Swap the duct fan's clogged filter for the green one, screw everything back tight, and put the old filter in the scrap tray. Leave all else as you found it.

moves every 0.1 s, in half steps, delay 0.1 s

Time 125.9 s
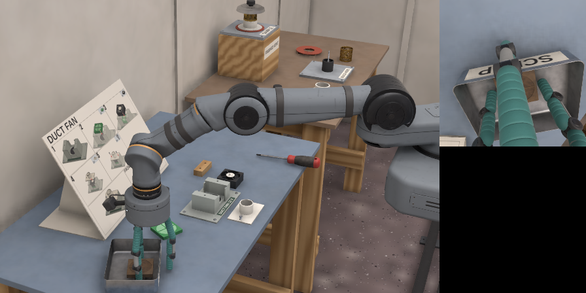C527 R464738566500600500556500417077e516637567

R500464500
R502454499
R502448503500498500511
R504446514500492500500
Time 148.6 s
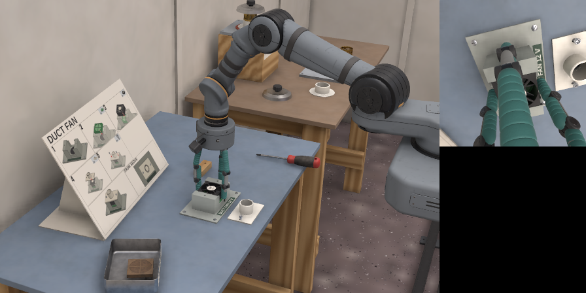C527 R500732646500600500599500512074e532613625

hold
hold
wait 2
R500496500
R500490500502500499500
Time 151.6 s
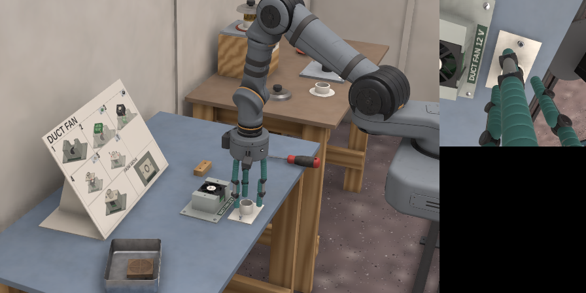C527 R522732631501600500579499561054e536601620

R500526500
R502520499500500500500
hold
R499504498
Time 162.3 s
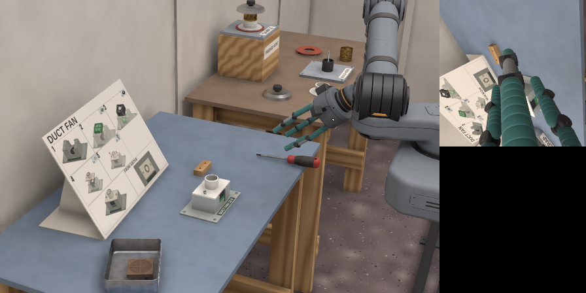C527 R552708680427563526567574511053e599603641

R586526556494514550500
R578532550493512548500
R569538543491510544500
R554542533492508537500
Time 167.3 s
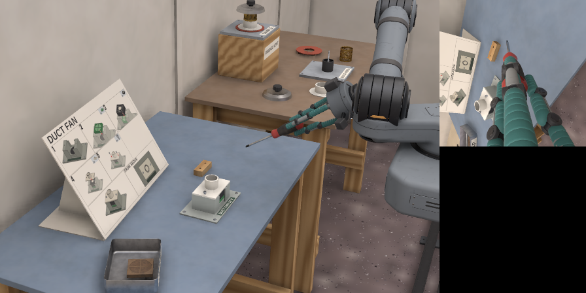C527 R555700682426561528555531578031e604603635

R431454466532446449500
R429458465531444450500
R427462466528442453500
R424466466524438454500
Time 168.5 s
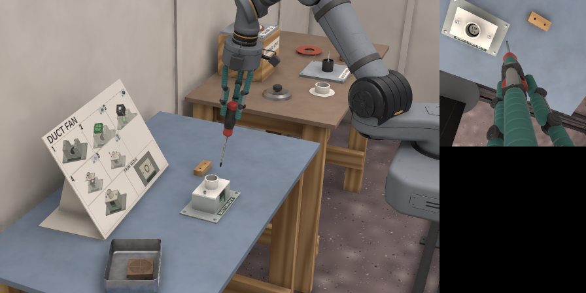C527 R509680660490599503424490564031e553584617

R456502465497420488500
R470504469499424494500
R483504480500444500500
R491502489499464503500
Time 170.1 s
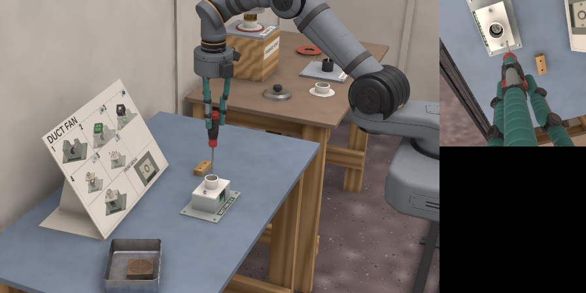C527 R498684652501600500400501494031e543591619

hold
hold
hold
hold
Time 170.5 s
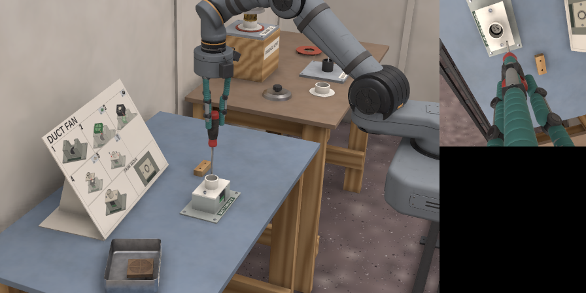C527 R498684652501600500400501494031e543591619

hold
R502486499500494500500
R504474500500490500500
R512476500500488500500
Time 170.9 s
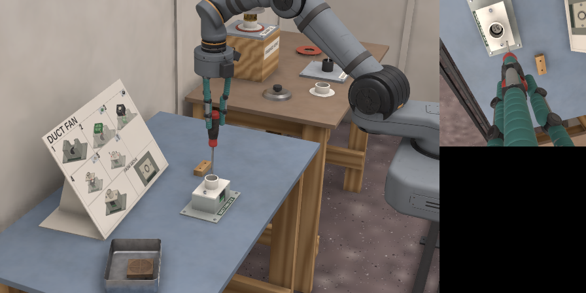C527 R498683652500600500400500492031e543590619

R515488498498488501500
R517498497498488501500
R513504499500490500500
R506508499499490498500
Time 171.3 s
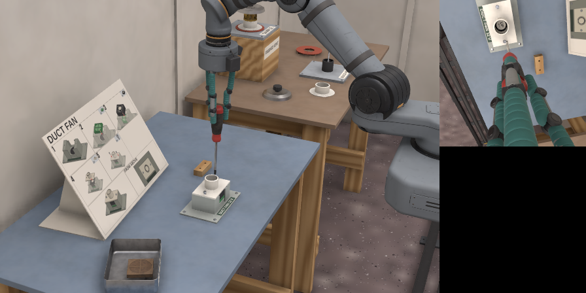C527 R501680652500600500401499483031e546587618

R502512499499490498500
R498514501500492500500
R500514500501504502500
R503508498500540500500
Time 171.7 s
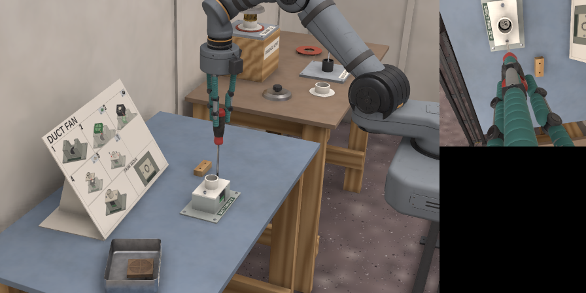C527 R502683652500600500403500476031e546588619

R503506498500578500500
R503506498500596500500
R503506498500600500500
R503506498498600501500
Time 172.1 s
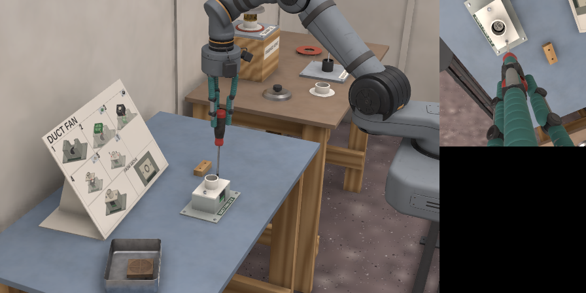C527 R503683652500600500403500523031e546588617

R503506498498602501500
R502504496500602500500
R501504495499600498500e496512486
R500504496499600498500
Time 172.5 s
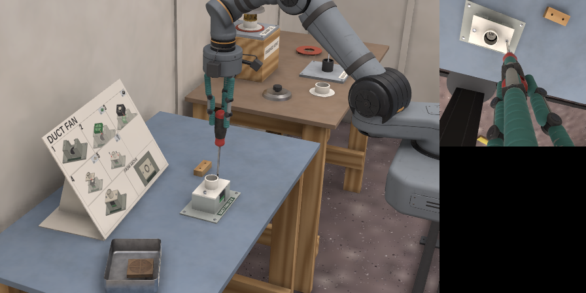C527 R504683651500600500444500583031e546588615

R501504495500594500500
R502504496500560500500
hold
hold
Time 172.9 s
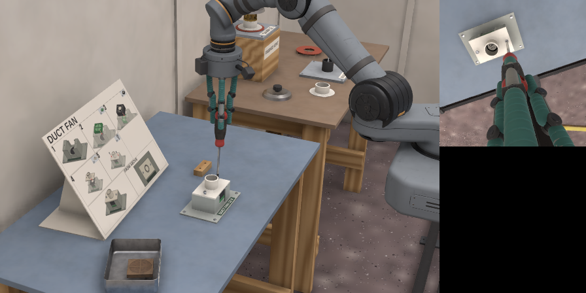C527 R504683650500600501502499600031e545590613

hold
R499504498500548500500
R498506497498594501500
R496506498500612500500
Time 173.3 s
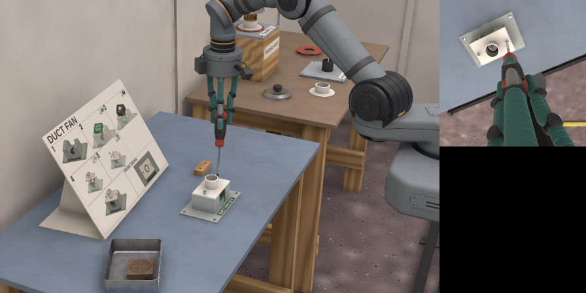C527 R504683650500600500517500599031e545590613

R496506498500612500500
R496506498498612501500
R496506498498614501500e498520489
R495506499500614500500
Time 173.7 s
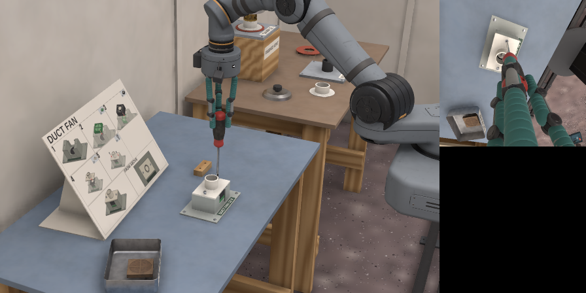C527 R503683649500600500584500554031e545592612

R495504499500614500500
R496504500500614500500
R497504502498614501500
R498504504498612501500
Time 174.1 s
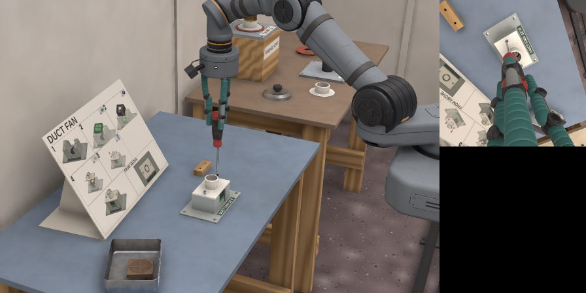C527 R501683649500600500596500474031e544596610

R498504504500614500500
R498504504500614500500
R498504504500614500500e496526498
R500504504500614500500
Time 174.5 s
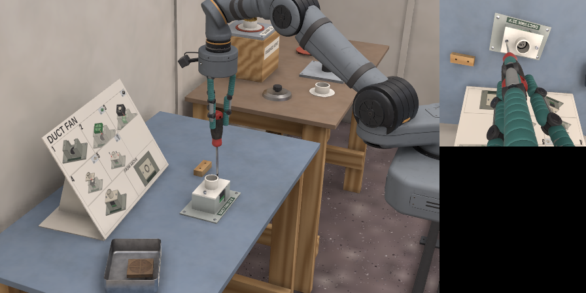C527 R501683650500600500545500411031e543599610

R500504504500614500500
R503504505500614500500
R503504505500606500500
R504504502500566500500
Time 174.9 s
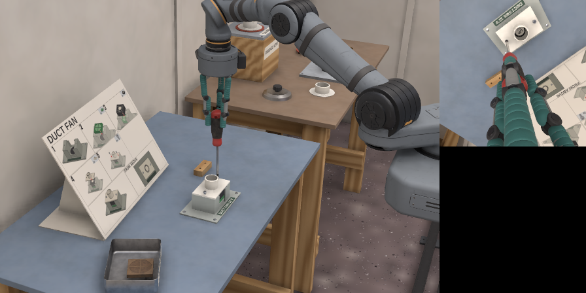C527 R501683651500600500464500407031e543603610

R501504502500526500500
R500504500
hold
hold
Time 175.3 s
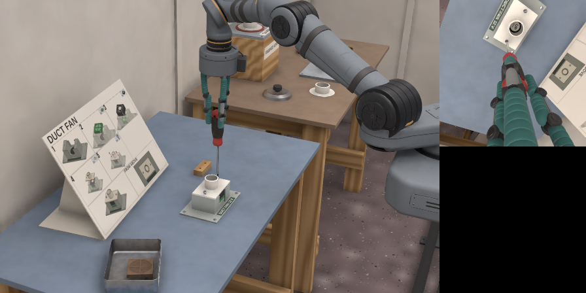C527 R501683651500600500438500421031e543604610

R500498500500494500500
R499494498500482500500
R498492497500444500500
R497496495500406500500
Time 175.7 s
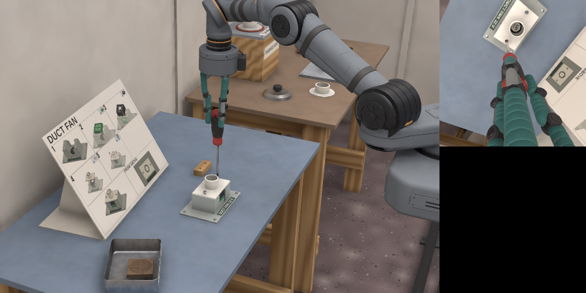C527 R501683651500600500447500415031e543604610

R498498497502388499500
R500500496500386500500
R501498495500386500500e502488499
R501498495500384500500
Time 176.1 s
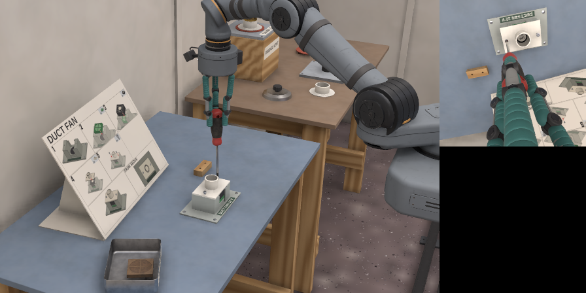C527 R501682650500600500526500404031e543600610

R501498495500384500500
R504500495500384500500
R506500499500384500500
R506498499500386500500
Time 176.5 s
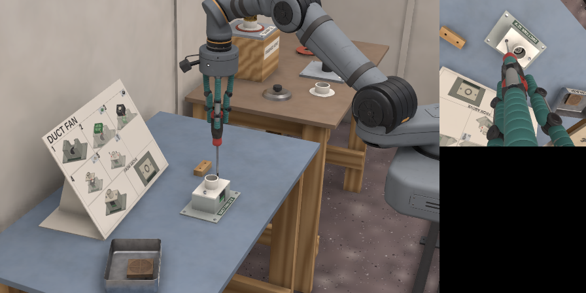C527 R501682649500600500591500458031e544596610

R506498499499386498500
R504500500499384498500
R504500502500384500500
R506500503500384500500e505490504
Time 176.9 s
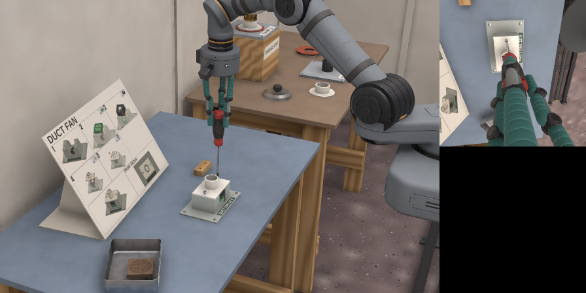C527 R502682649500600500591500541031e544593611

R505500501500384500500
R504500502500384500500
R501500506500384500500
R501500506499384498500
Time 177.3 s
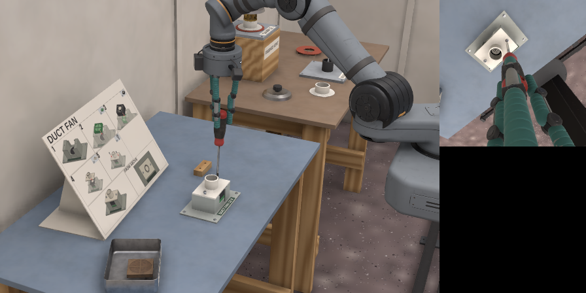C527 R503682650500600500527500596031e545590612

R501498506500384500500
R500498504500384500500
R498500504500384500500
R496500505500392500500e500500507
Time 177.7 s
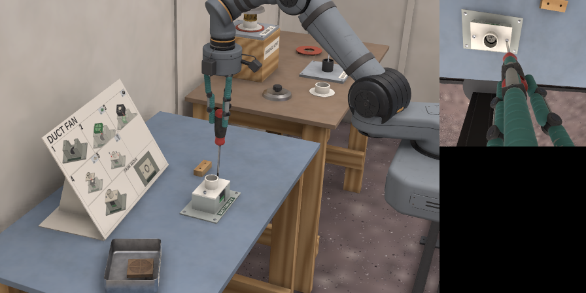C527 R503682651500600500444500583031e546588616

R498506504500434500500
R500512500500484500500
R501508497502544499500
R504506495500592500500
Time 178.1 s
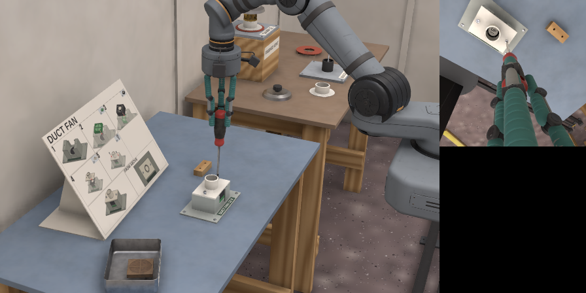C527 R503683651500600500420500559031e545588617

R501506495500614500500
R501506495500618500500
R501506495500620500500
R501506495498620501500
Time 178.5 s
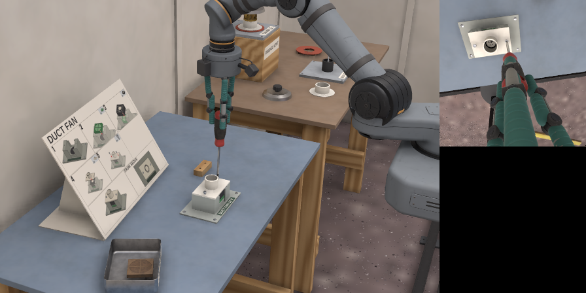C527 R503683650500600500488500599031e545589614

R500506496498620501500e497516490
R497506495500620500500
R495506496500620500500
R496504498500618500500
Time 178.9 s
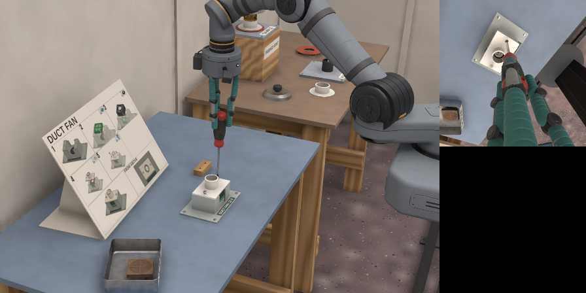C527 R503683649500600500569500572031e545591612

R497504499498620501500
R496504500498620501500
R496504500500618500500e494522494
R496504500500618500500
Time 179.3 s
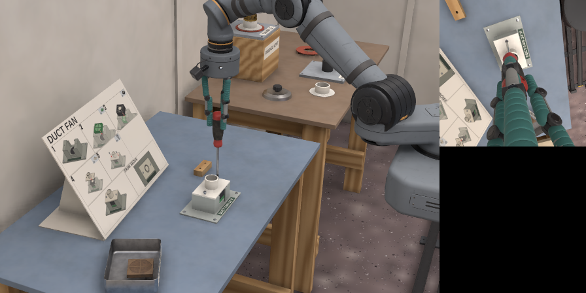C527 R502683649500600500600500493031e544594611

R496504500500620500500
R497504502500620500500
R498504504498620501500
R499504505498620501500
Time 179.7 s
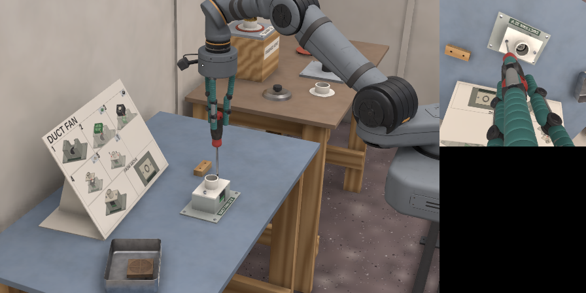C527 R501683650500600500559500419031e543598610

R500504504500620500500
R500504504500618500500e501524495
R502504503500618500500
R502504503500612500500
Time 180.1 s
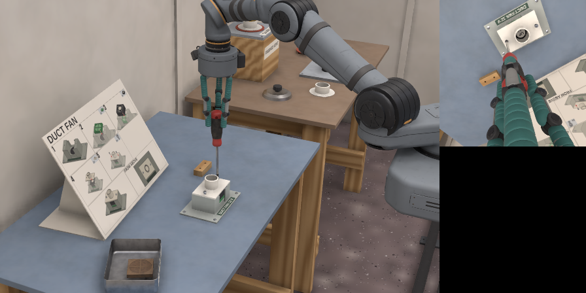C527 R501683651500600500476500403031e543602610

R502504503500572500500
hold
R500504500500506500500
hold
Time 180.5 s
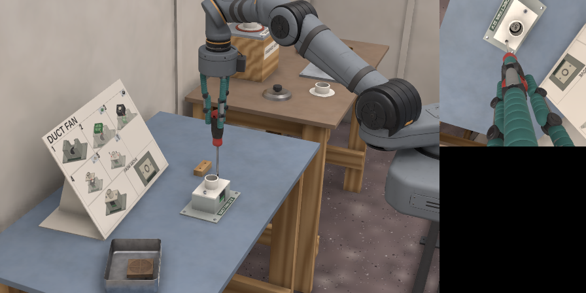C527 R501683651500600500438500421031e542604610

hold
R502498499500496500500
R502494499500482500500
R498492497500444500500
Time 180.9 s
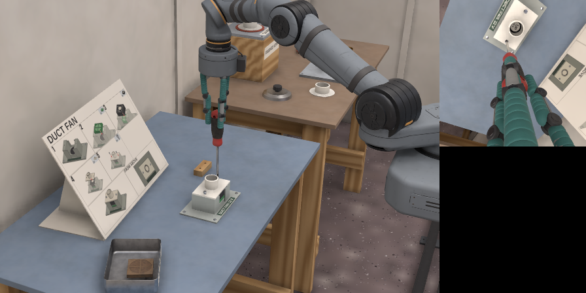C527 R501683651500600500441500419031e543604610

R497496495500406500500
R500498496500388500500
R500500496500386500500
R501498495500386500500
